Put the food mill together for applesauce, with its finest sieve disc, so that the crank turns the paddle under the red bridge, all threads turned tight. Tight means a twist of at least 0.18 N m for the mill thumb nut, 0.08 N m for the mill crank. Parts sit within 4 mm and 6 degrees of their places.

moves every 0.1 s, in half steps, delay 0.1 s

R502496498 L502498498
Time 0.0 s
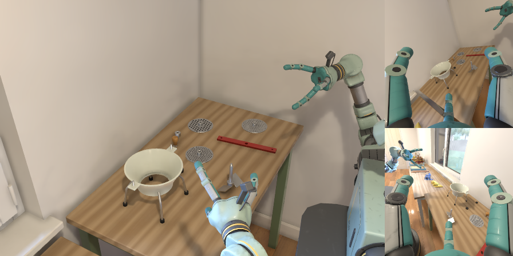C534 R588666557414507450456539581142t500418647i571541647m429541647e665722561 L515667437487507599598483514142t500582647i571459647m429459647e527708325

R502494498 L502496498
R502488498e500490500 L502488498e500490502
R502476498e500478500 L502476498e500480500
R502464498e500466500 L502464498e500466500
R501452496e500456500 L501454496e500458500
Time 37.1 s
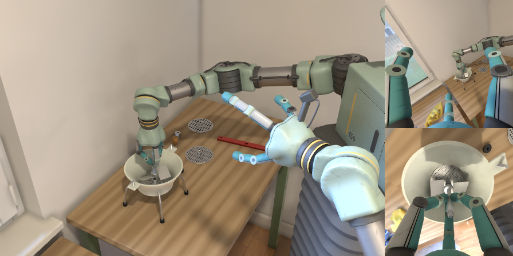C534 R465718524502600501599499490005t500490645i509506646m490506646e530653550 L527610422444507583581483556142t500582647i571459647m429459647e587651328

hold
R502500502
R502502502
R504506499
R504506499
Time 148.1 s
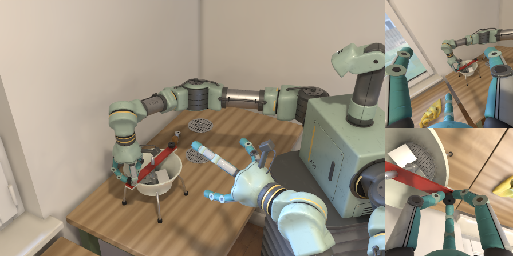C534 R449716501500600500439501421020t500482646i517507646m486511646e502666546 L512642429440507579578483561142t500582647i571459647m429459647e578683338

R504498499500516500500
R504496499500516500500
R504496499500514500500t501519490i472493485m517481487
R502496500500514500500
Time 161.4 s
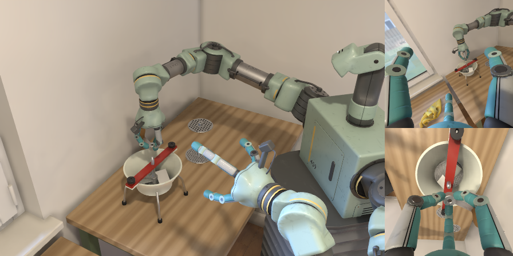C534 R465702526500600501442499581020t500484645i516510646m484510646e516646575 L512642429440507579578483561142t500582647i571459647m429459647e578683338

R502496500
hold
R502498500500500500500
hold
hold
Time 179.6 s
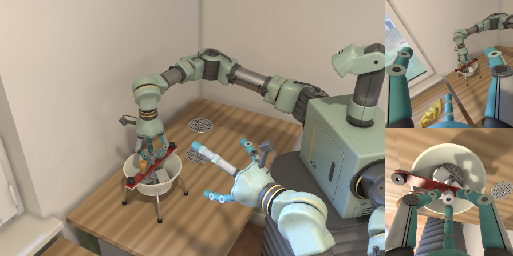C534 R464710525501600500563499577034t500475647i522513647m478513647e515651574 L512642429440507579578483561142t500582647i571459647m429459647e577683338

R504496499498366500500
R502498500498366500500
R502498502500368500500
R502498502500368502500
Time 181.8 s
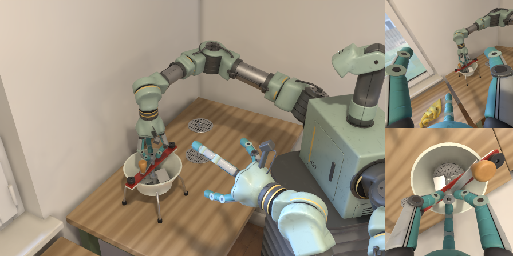C534 R464710525500600500402500518023t500481647i517510648m484509648e516645573 L512642429440507579578483561142t500582647i571459647m429459647e578683338

R502508502500550500500t500527485i469482476m532481475
R502508502500590500500t500526485i470483478m531482476
R504506501500620498500
R502506502500632498500
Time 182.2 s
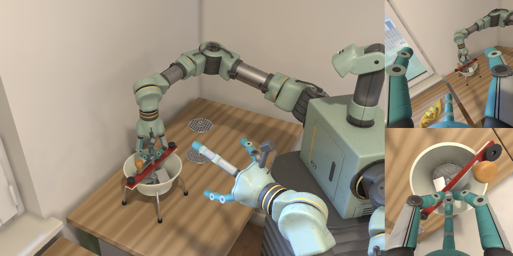C534 R464710525499600500409499541019t500482646i515509645m485508646e516646574 L513642429440507579578483561142t500582647i571459647m429459647e577683338

R502506502500634498500
R502506502500634500500
R504506501500634500500
R504506501500636498500
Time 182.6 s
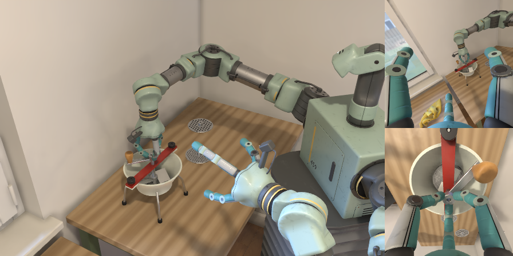C534 R464710525500600500463500593019t500483646i515509645m485508646e515648574 L512642429440507579578483561142t500582647i571459647m429459647e577683338

R504506501500636498500
R502506502500636498500
R502506502500636498500
R502506502500634500500
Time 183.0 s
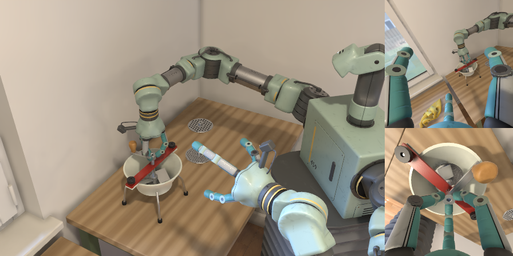C534 R464710525500600500540500592019t500483646i515509645m485508646e515650574 L512642429440507579578483561142t500582647i571459647m429459647e577683338

R504506501500634500500
R504506501500634500500
R504506501498636498500
R502506502498636498500
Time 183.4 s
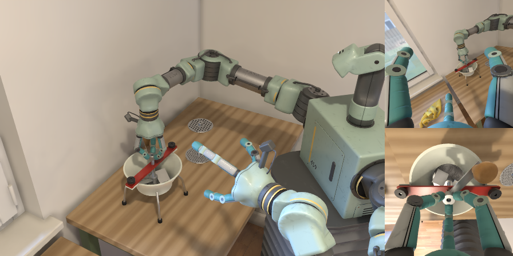C534 R464710525500600500593500537019t500483646i515509645m485508646e515653575 L512642429440507579578483561142t500582647i571459647m429459647e577683338

R502506502500636498500
R502506502500636500500
R502506502500636500500e496534499
R502506502500634500500
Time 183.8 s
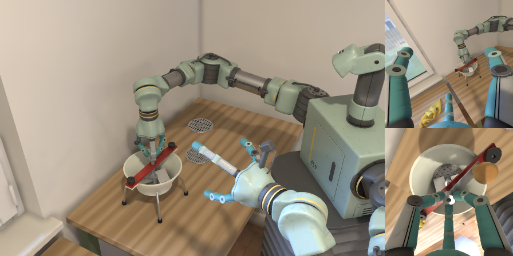C534 R464710525500600500592500460019t500483646i515509645m485508646e514656575 L512642429440507579578483561142t500582647i571459647m429459647e577683338

R502506502500634500500
R502506502500634500500
R502506502500636500500
R502506502500636500500
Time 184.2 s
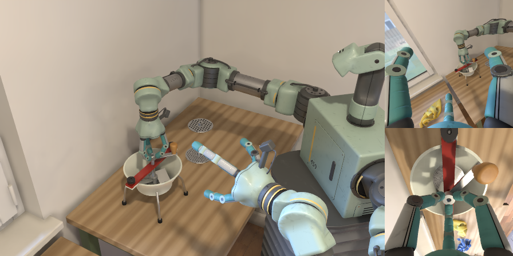C534 R464710525500600500537500407019t500483646i515509645m485508646e514661575 L512642429439507579578483561142t500582647i571459647m429459647e578683338

R502506502500636500500
R502506502500636500500
R502506502500634500500
R502506502500628500500
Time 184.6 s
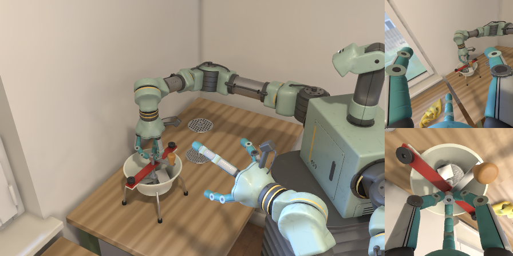C534 R464711525500600500460500408018t500483646i515509645m485508646e513665574 L512642429440507579578483561142t500582647i571459647m429459647e578683338

R502506502500592500500
hold
hold
hold
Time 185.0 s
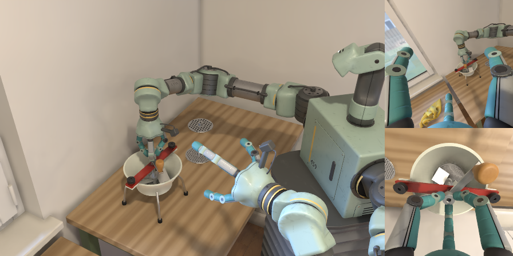C534 R464711525500600500416499446018t500483646i515509645m485508646e513668574 L512642429440507579578483561142t500582647i571459647m429459647e578683338

hold
R502500502t500519490i478486486m524485483
R502492502502496500500t500507497i492495496m509495495
R502482502502470500500t500499500i501500500m499500500
R504470501500436500500t500498500i501501500m498501500
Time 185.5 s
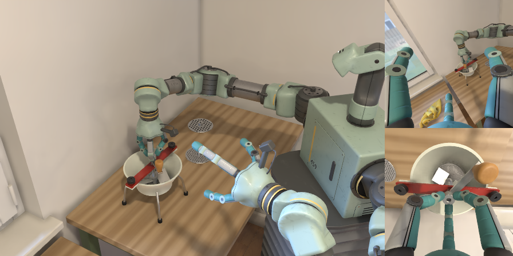C534 R464710525500600500415500447019t500482646i515509646m485508646e513668573 L512642429440507579578483561142t500582647i571459647m429459647e578683338

R504462499500404500500t500497500i502501500m498501500
R504460499500384500500t500496500i503502500m497502500
R504462499500372500500t500496500i504502500m495503500
R502464500500368500500t500497500
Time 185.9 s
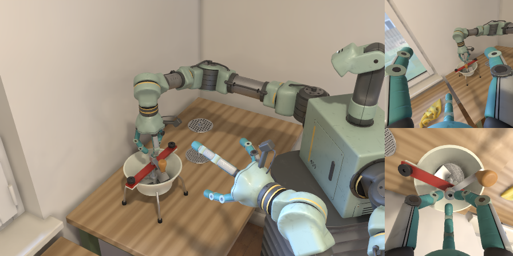C534 R464706525500600500449500414026t500478646i518511646m482510647e513662574 L512642429440507579578483561142t500582647i571459647m429459647e578683338

R502466500500368500500t500498500i502501500
R503470495500368500500
R508478487500368500500
R512486476500366500500
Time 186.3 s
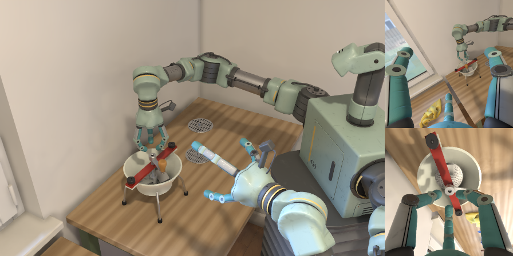C534 R464700525500600500524500403033t500475646i521512646m478512647e514654574 L512642429440507579578483561142t500582647i571459647m429459647e578683338

R517492469500366500500
R519496465500366500500
R518498463500368500500
R518498463500368500500
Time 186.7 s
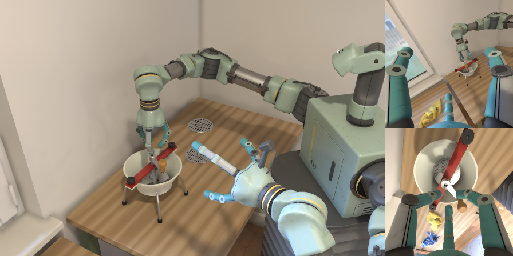C534 R466699520500600500586500449034t500475646i521512646m478512647e514650572 L512642429440507579578483561142t500582647i571459647m429459647e578683338

R518498463500368500500
R520498462500368500500
R518498463500368500500
R519498465500372500500
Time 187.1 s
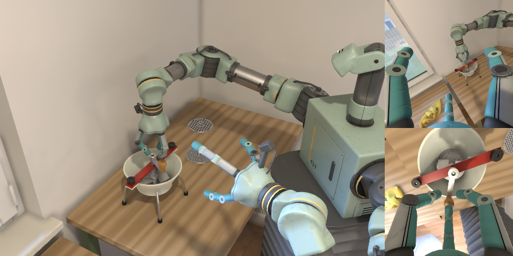C534 R469699513500600500597500524034t500475646i521512646m478512647e513646569 L512642429440507579578483561142t500582647i571459647m429459647e578683338

R515500469500386500500
R514498473498406500500
R510498484498440500500
R507498493
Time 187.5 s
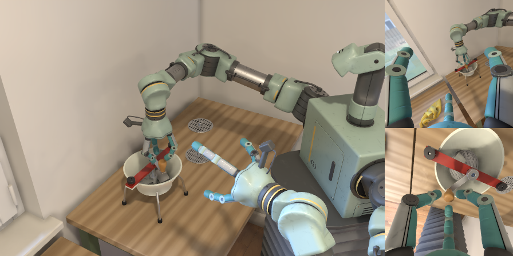C534 R472699508500600500560500580034t500475646i521512646m478512647e512643566 L512642429440507579578483561142t500582647i571459647m429459647e578683338

hold
R502498502500498500500
hold
hold
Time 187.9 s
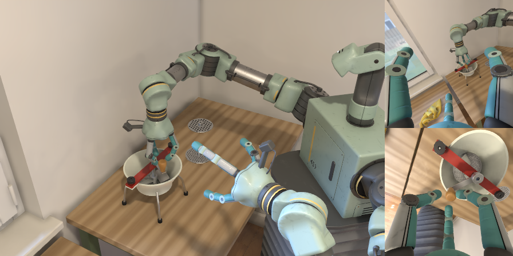C534 R472699507500600500548500588034t500475646i521512646m478512647e512643565 L512642429440507579578483561142t500582647i571459647m429459647e578683338

hold
R511498504t500504500i497498500m504498500
R519496507
R517496507t500504500m504498500
R511498506t500504500i497498500m504498500
R505500503t500504501i497498501m504498500
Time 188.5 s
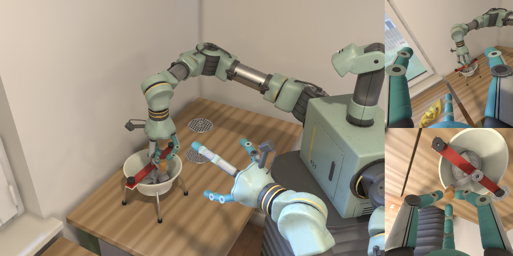C534 R474699507500600500548500588026t500479646i519511646m482511647e513643567 L512642429440507579578483561142t500582647i571459647m429459647e578683338

R502502502t500504501i497498501m504498500
R502502500t500505500i496498500m504497500
R502504500t500506500i495497500m504497500
R504504501t500506500i495497500m505497500
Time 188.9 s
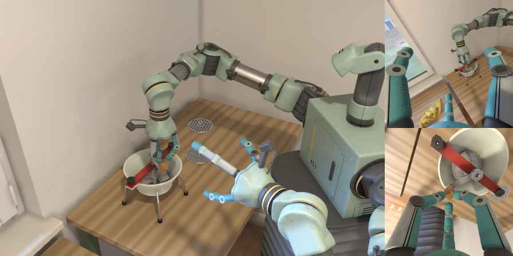C534 R474699508500600500548500587017t500484647i515509647m486508647e513643567 L512642429440507579578483561142t500582647i571459647m429459647e578683338

R504504501t500505500i495497500m505498500
R502504502t500506500i495497500m505498500
R502506502t500506500i495497500m505497500
R502514502i495497500m505497500
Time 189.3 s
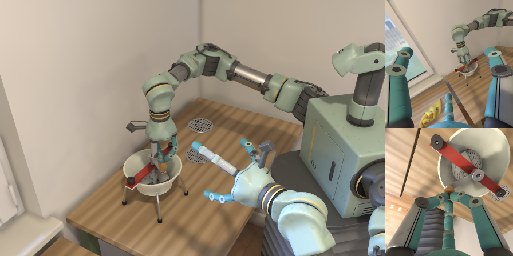C534 R475700508500600500548500588004t500491647i510505647m491505647e513644567 L512642429440507579578483561142t500582647i571459647m429459647e578683338

R502520502t500503499i497498499m503498499
R504522501t500508496i491495495m509495495
Rt500512494i486492492m514492491
Rt500514492i484491490m516490489
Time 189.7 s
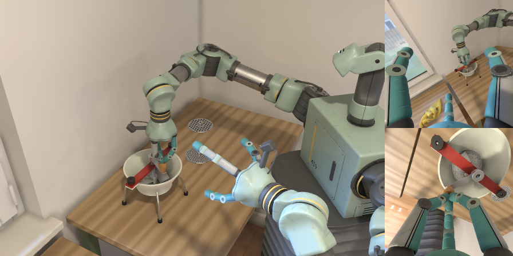C534 R475701507499600500549501587000t500493648i507504647m493505648e513645568 L513642429440507579578483561142t500582647i571459647m429459647e578683338

Rt500513493
Rm515490490
hold
R498518502502506498500
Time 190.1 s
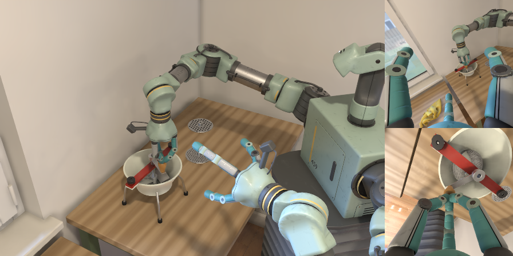C534 R475701507499600499549501587000t500495647i506504646m494505647e512645567 L513642429440507579578483561142t500582647i571459647m429459647e578683338

R494516499502518498500
R481516495502538498500
R466516489500558498500
R450516490500576498500e475524459
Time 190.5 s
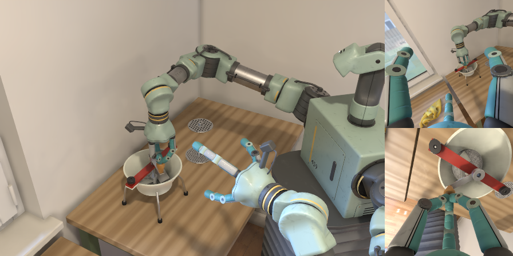C534 R473701506500600500560500580000t500495647i506504646m494505647e512645566 L513642429439507579578483561142t500582647i571459647m429459647e578683338

R438516493500592498500e475528455
R430516503500602498500
R427516513500606498500
R429516525500608498500
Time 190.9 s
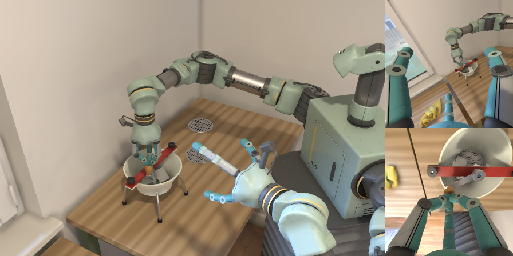C534 R462701505500600499592500539000t500495647i506504646m494505647e508647559 L513642429439507579578483561142t500582647i571459647m429459647e578683338

R435516535502608500500
R440516546502608500500
R448516555502608498500
R455516564500608498500
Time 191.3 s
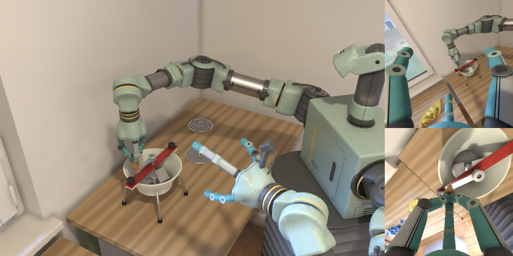C534 R451701510500600500597500478000t500495647i506504646m494505647e506649554 L513642429439507579578483561142t500582647i571459647m429459647e577683338

R466516570500610498500
R478516576500610500500
R490516578500610500500
R503516581500608500500
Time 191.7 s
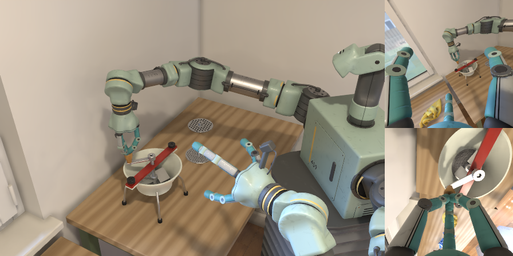C534 R445701521499600499565500424000t500495647i506504646m494505647e506650555 L513642429440507579578483561142t500582647i571459647m429459647e577683338

R515516581500608498500
R526516577500608498500
R538516573500610498500
R547516566500606498500
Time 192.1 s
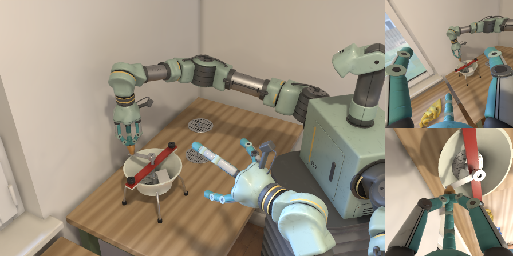C534 R446701533499600500508500400000t500495647i506504646m494505647e509652563 L512642429440507579578483561142t500582647i571459647m429459647e578683338

R553516554500600498500e530532562
R553514540499588496500e526532553
R549514529499576496500
R542514520499562496500
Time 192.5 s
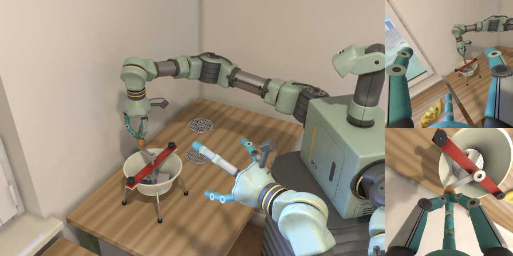C534 R454701542499600500453499412000t500495647i506504646m494505647e515656575 L513642429440507579578483561142t500582647i571459647m429459647e577684338

R536514513500550498500
R528514508500536498500
R519514503502522498500
hold
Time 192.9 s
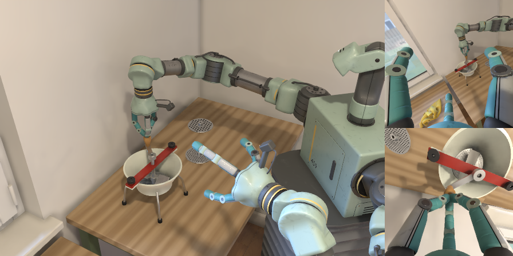C534 R459701544498600500431499428000t500495647i506504646m494505647e518658580 L513642429440507579578483561142t500582647i571459647m429459647e578683338

hold
hold
hold
R504498499t500508495i490493493m511492492
R504484499t500489500i506503499m494502499
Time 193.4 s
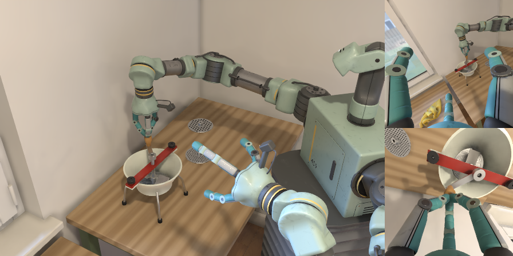C534 R459701544499600500429499430000t500495647i506504646m494505647e518658581 L513642429440507579578483561142t500582647i571459647m429459647e578683338

R506464499500498498500t500471501i525513501m475513501
R514448498498494502500t500468501i526515501m470517501
R547442493502480512500t500476500i525514501
R585448489505466521500t500487499m487507499
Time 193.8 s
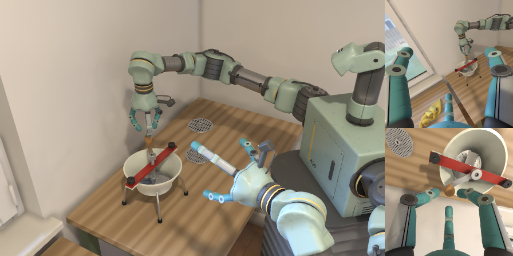C534 R460696544499600500430499429049t500466648i527515647m471517648e518655580 L512642429440507579578483561142t500582647i571459647m429459647e578683338

R617456486509450529500
R635466483511442533500
R643472482515438534500m499501500
R645474479519440533500
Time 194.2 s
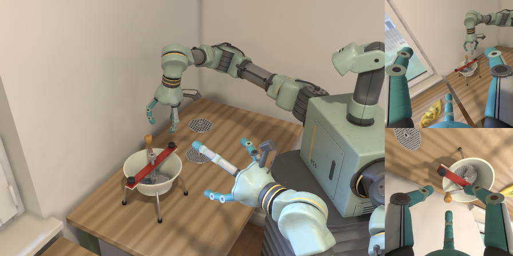C534 R479689542481598503454494412069t500457647i537521647m463521647e528654592 L513642429440507579578483561142t500582647i571459647m429459647e578683338

R631478482521446529500
R609482483518456524500
R569488489512470514500
R536492494
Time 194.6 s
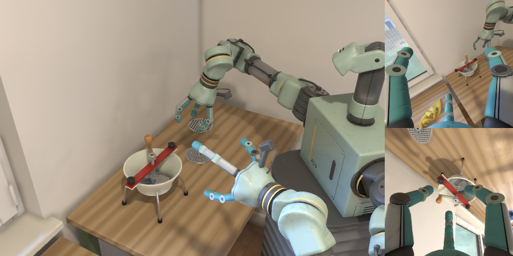C534 R499686539463593505483499401069t500457647i537521647m463521647e538653600 L512642429440507579578483561142t500582647i571459647m429459647e578683338

hold
hold
hold
hold
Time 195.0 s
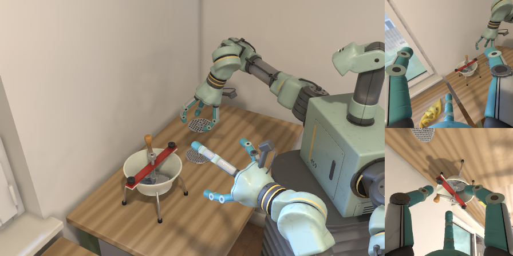C534 R501685538462592505487500401069t500457647i537521647m463521647e539653600 L512642429440507579578483561142t500582647i571459647m429459647e578683338

hold
hold
hold
hold
